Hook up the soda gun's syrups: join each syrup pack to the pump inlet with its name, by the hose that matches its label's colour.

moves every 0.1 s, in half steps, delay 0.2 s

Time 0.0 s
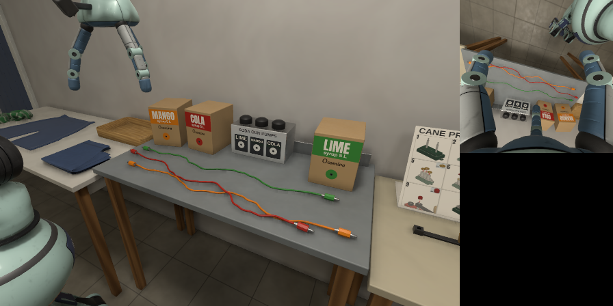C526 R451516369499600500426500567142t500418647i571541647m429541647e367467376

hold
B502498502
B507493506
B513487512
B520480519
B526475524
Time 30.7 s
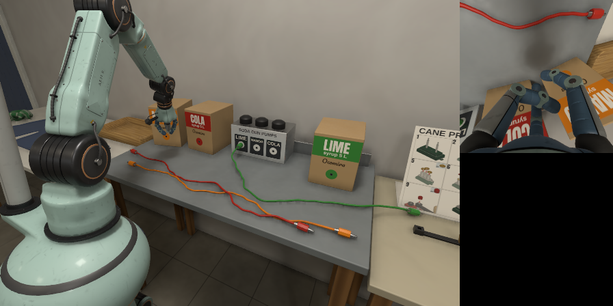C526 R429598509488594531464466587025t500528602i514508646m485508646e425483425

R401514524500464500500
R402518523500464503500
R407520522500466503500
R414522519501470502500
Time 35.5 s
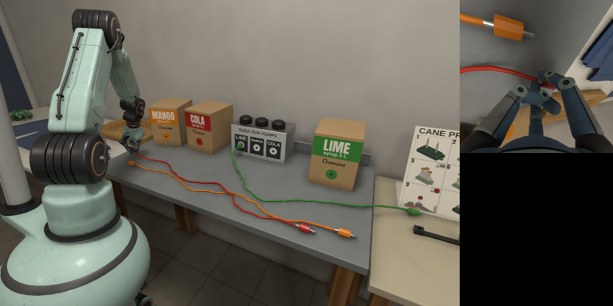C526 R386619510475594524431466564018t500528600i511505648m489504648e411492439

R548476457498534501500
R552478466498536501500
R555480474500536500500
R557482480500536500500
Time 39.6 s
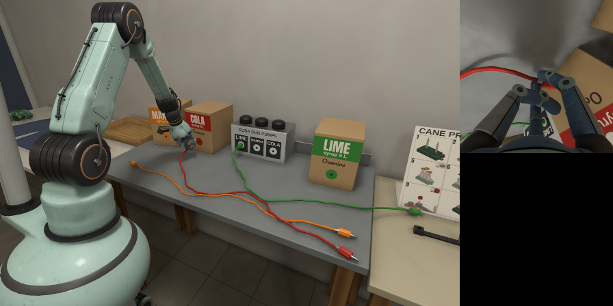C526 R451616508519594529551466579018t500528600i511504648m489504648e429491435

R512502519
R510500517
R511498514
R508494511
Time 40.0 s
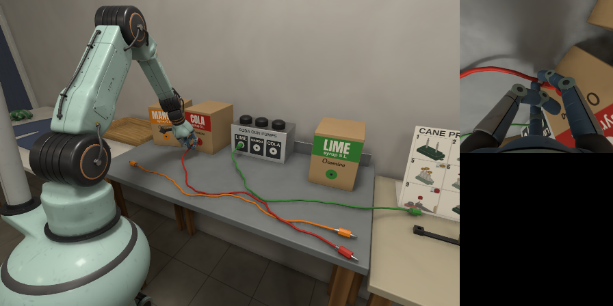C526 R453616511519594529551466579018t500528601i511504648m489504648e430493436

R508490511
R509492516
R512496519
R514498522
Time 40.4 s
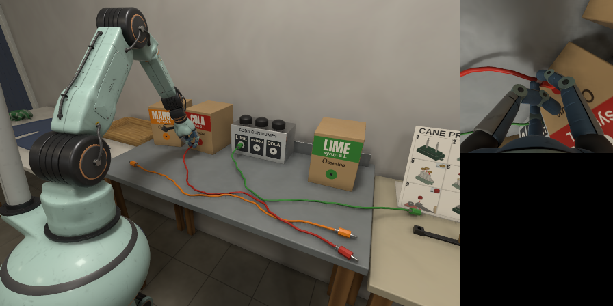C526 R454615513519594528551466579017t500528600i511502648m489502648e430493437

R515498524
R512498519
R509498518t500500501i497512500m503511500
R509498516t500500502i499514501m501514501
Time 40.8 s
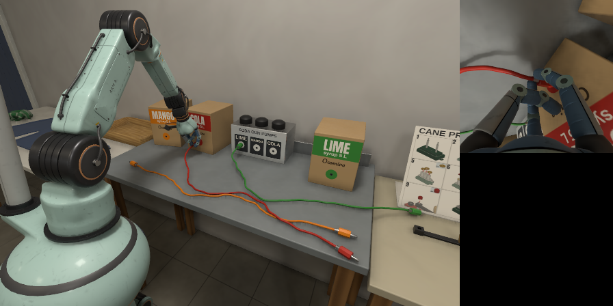C526 R456615516518594528551467579018t500528600i511495646m489496646e431495439

Ri501516502m499516501
Rt500500499i503517504m497516503
Rt500500497i505518505m496517504
R506500515t500500499i504524507m499522506
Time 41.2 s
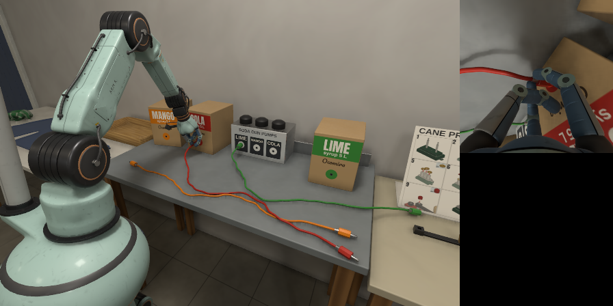C526 R457615517518594528551467579019t500528602i511495644m489496644e431496439

R508500517t500500501i502523507m502520505
R510498520i499521506m506518504
Rt500500502i499521505m507518503
Rm507518503
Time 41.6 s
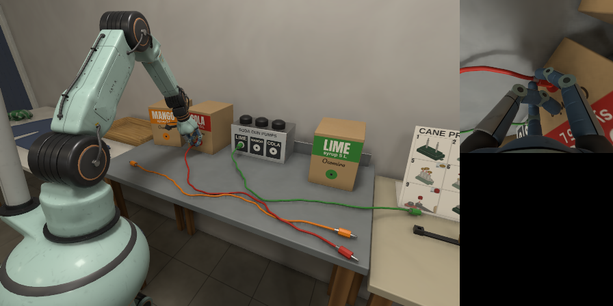C526 R457615516518594527551467579020t500528601i513498646m487500646e431496439

Ri496519502m507518501
hold
R506502515
R500502507
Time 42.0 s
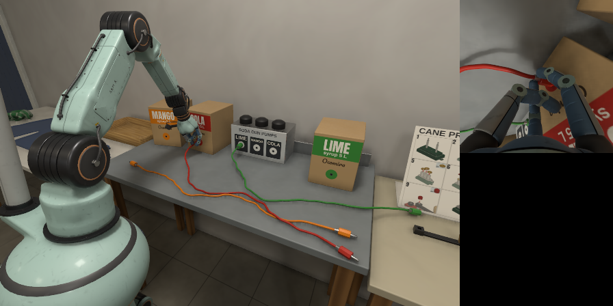C526 R457614517518594527551467579019t500528603i514500648m489501648e432496439

R496502498
R492502493
R492502493
R496500498i491495494m503492495
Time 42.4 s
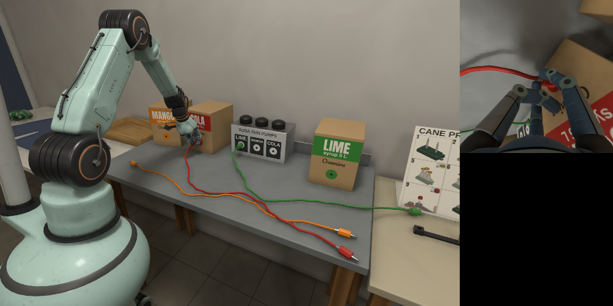C526 R456615515519594528551467579022t500528603i514507650m490508649e431495438

Rm501487495
R500500503i492494495
Ri494499497m501497498
hold
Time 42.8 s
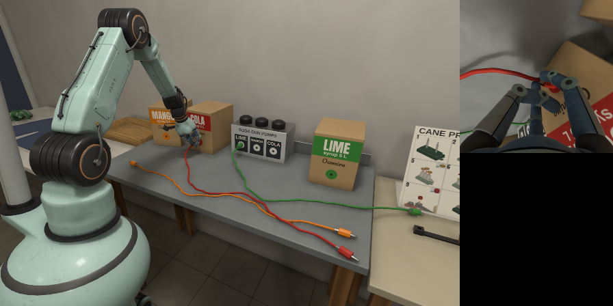C526 R455615515519594529551466579020t500528603i512507648m489503647e431494438

Ri494498497m501500498
Ri502501500m494503500
Rt500500499i504501500m490505500
Ri505502500m493504501
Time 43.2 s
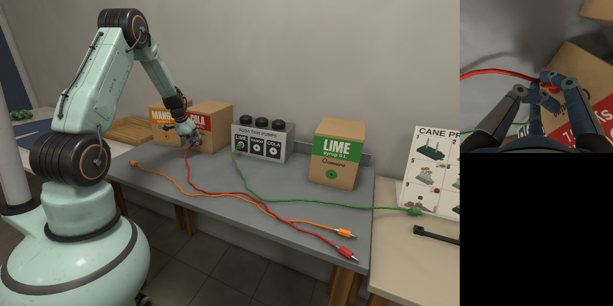C526 R455615515519594529551466579020t500528603i511508647m488503646e431494438

Rt500500499i503501500m499501500
Ri501500500m503500500
Ri499499499m504501500
Rt500500501
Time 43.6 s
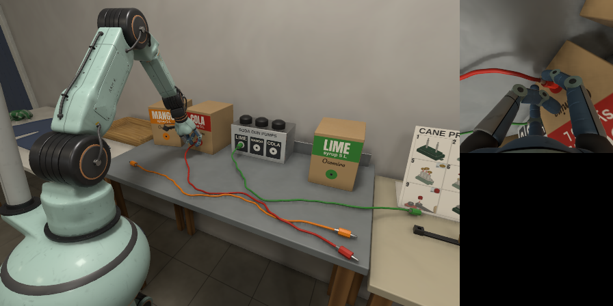C526 R455615514519594529551466579028t500528602i516510647m482507646e431494438

hold
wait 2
R496488495
R493476490500498500500m500501500
R482464483500492500500
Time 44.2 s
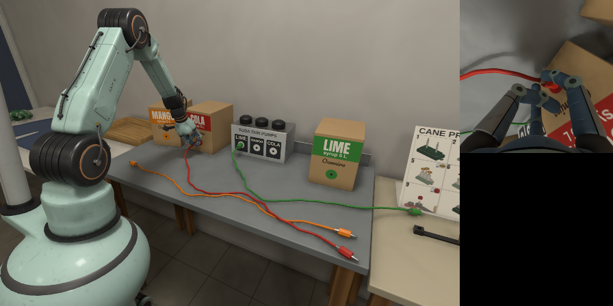C526 R455615514519594529551466579026t500528602i514509647m485508646e430494438

R473460478500484500500
R465462476500474500500
R459472476500468500500
R455480476500464500500
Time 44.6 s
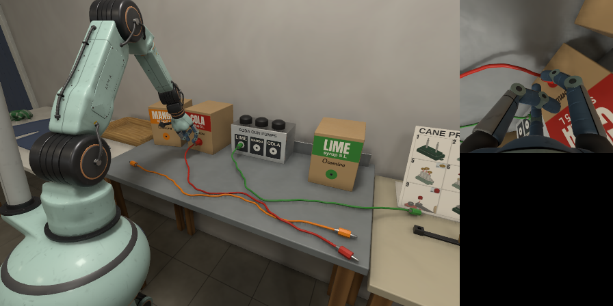C526 R451608511517594530546465582026t500528603i514509647m485509646e428488432

R454484475500462500500
R455486476500462500500
R455488476499462498500
R456492478499462498500
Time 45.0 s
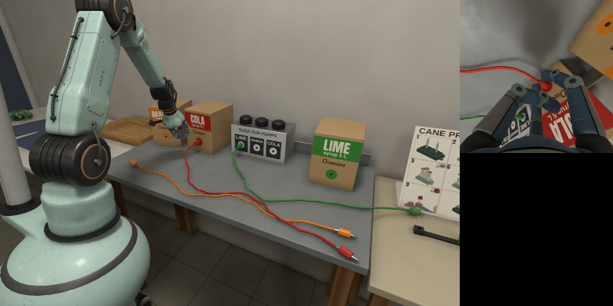C526 R441603506509594534523465591026t500528603i514509647m485509646e426483425

R456494478498462501500
R455496476498462501500
R456496478500464500500
R454500479500462500500
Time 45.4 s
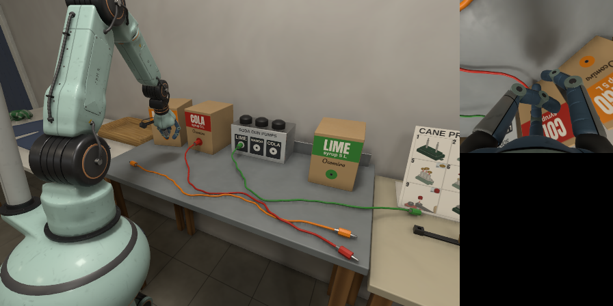C526 R431601501499594534496466594026t500528603i514509647m485509646e424479420

R456500481500462500500
R454500479497462500500
R454502479497462500500
R456506481500462500500
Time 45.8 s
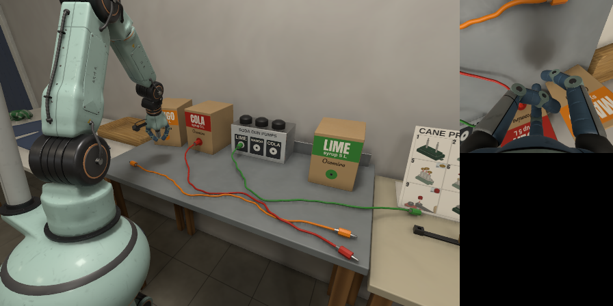C526 R421601496489594533470465589026t500528603i514509647m485509646e422478417

R456508481500462500500
R453510480500462500500
R453512480498462501500
R456516481498464501500
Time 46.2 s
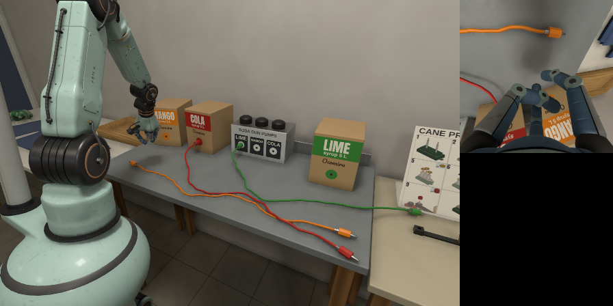C526 R411602491481594528446466577026t500528603i514509647m485509646e420477417

R459516486500468500500
R472512489500476500500
R481508492500484500500
R492504496
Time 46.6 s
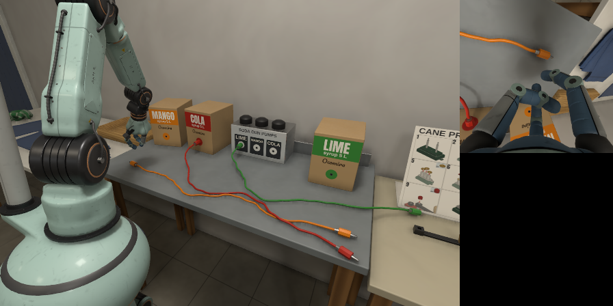C526 R401605488474594522427466560026t500528603i514509647m485509646e419478419

R497502500498498501500
hold
R500500500500498500500
hold
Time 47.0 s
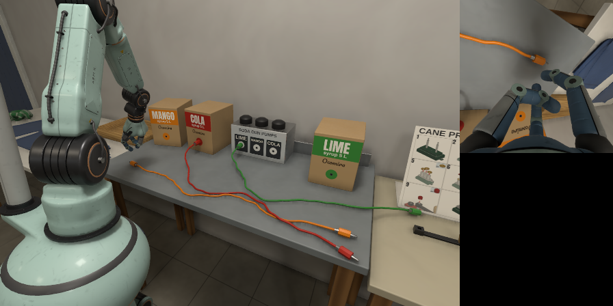C526 R398606486472594520423466554026t500528603i514509647m485509646e418479420

hold
hold
R499516498
R499536496500502500500
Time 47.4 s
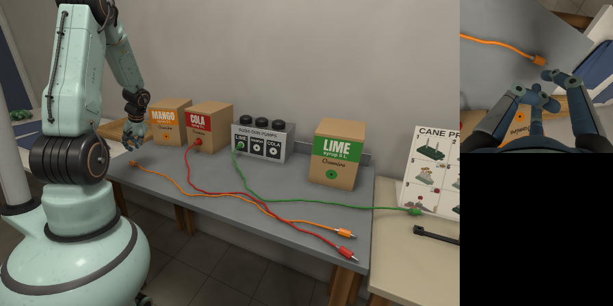C526 R398606486472594519423466553026t500528603i514509647m485509646e418479420

R501558494
R502572493
R502568493
R501556494
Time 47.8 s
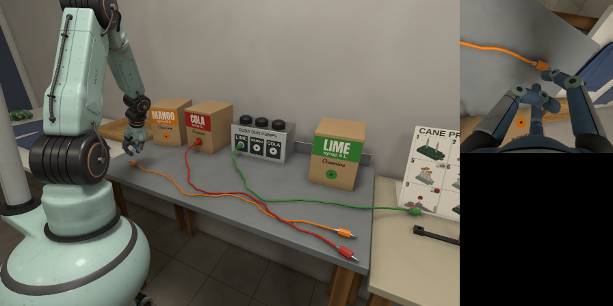C526 R398613486472594520423466554026t500528603i514509647m485509646e418482425

R496536501
R492522503499502498500
R494508505
R495500506
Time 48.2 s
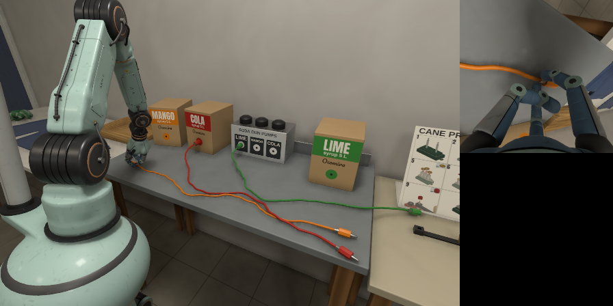C526 R397625485472594520423465554026t500528603i514509647m485509646e418489434

hold
hold
hold
hold
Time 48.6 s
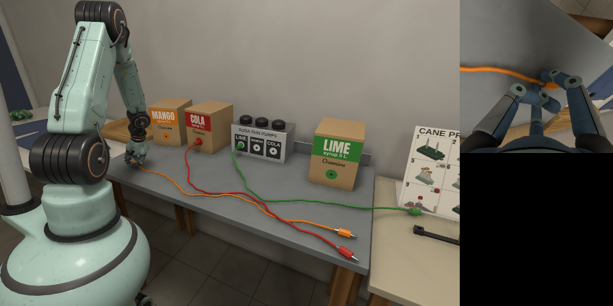C526 R396626486473594520424466555026t500528603i514509647m485509646e417490436

Ri494496500m507496500
hold
hold
Ri494497499m506497499
Ri492496498m508496498
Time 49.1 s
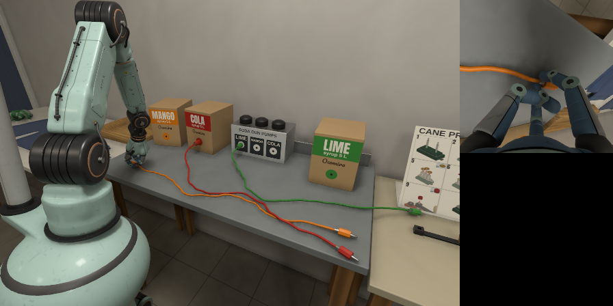C526 R396626486473594520424466555021t500528603i512507647m488507647e417490435

Ri489495496m511495497
Rt500500499i487495494m513495495
Rt500500498i485495492m514496493
Ri485497492m514498493
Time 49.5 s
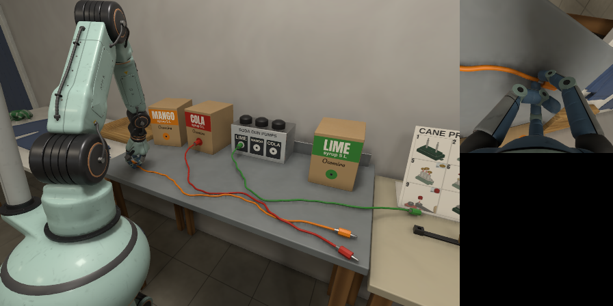C526 R396626486473594520424466555019t500528603i511505648m489505648e417490435

hold
hold
hold
Rt500500502i504502500m496502500
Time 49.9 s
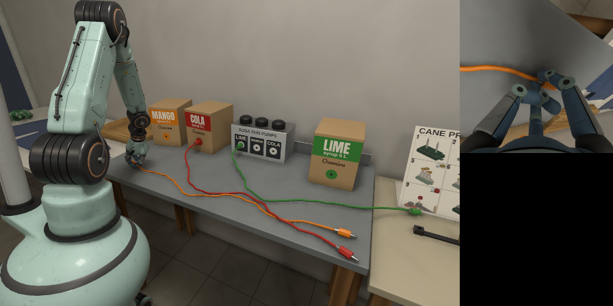C526 R396626486473594520424466555018t500528601i511504648m490504648e417490435

Ri507504500m493504500
Rt500500499i507504500m492504500
Rt500499497
Ri500501500m500501500
Ri498500499m502500499
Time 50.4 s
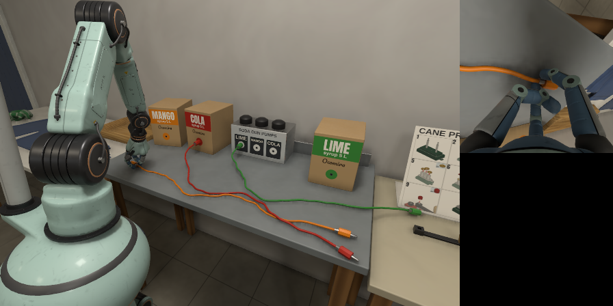C526 R396626486473594520424466555026t500528602i516507648m485507648e418490435

Ri497500499m503500499
Rt500501501
Rt500501502
Rt500501502
Rt500500502
hold
Rt500500501
R500502500
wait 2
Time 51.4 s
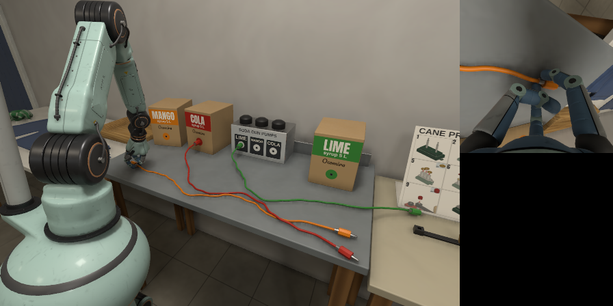C526 R396626486473594520424466555026t500528602i515508647m485508647e417490435

hold
hold
Ri493497500m506497500
hold
hold
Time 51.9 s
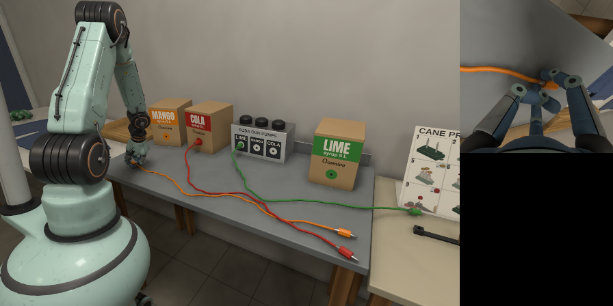C526 R396627486473594520424466555025t500528603i515508647m485508647e417490436

Ri494497499m506497499
R500502500i491495497m509496497
Ri489494495m512495495
Ri486493492m514495493
